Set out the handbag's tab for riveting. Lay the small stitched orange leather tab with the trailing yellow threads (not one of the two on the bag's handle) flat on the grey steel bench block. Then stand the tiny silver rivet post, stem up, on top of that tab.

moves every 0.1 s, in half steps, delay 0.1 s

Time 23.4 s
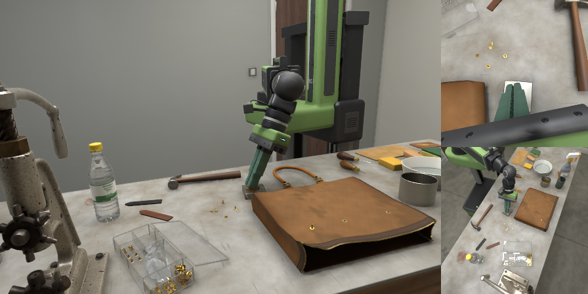C516 R515577417460590484464500593002e545516452

hold
hold
R500500500500500500522
hold
hold
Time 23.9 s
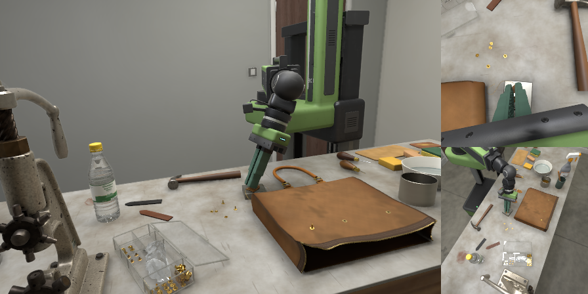C516 R515576417460590485464500593020e545516452

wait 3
R500496500
R500484500e500484500
R500464500e500466500
R498446499e502450501
R498430499e506440502
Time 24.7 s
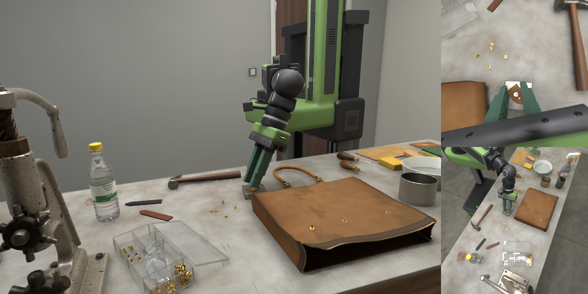C516 R515575417460590485464500593024e545514452

R500424500e507438504
R500424500e507438504
R500428500e504438501
R500438500e496438499
R500456500e492452498
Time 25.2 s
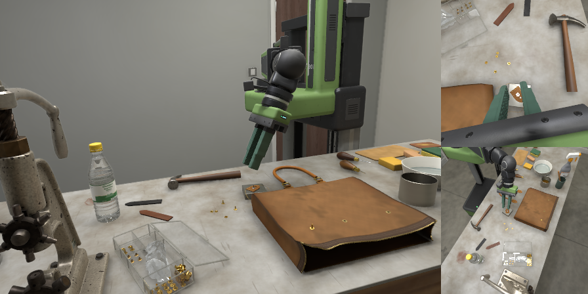C516 R515561417459590484464500593024e545499452

hold
hold
hold
hold
hold
